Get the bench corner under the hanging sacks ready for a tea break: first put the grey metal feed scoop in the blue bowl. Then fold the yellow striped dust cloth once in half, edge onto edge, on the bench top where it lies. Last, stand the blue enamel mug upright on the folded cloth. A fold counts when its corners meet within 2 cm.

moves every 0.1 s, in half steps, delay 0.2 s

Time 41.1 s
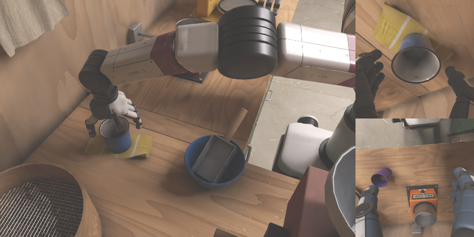C547 R576598469500600500460500409126t500425645i523574647m500574647r477574647e630532527 L456645384491598519409500459114t500567645i523435647m500435647r477435647e535562353

L579442485
L591448484
L574462489
L538484496
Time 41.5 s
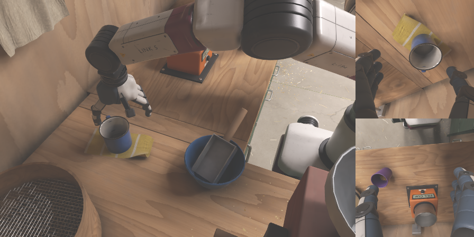C547 R576598469500600500460500409126t500425645i523574647m500574647r477574647e630532527 L468632381491598519409499459115t500567645i523434647m500435647r477434647e545544343

hold
hold
L500498500
hold
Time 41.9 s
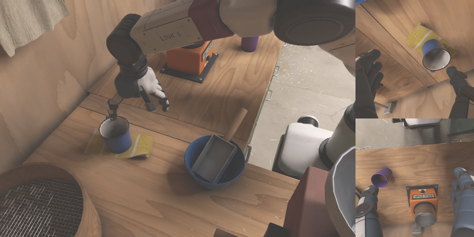C547 R576599469500600500460500409126t500425645i523574647m500574647r477574647e630532527 L476629381491598519409500459115t500567645i523434647m500435647r477434647e548541341

hold
hold
hold
hold
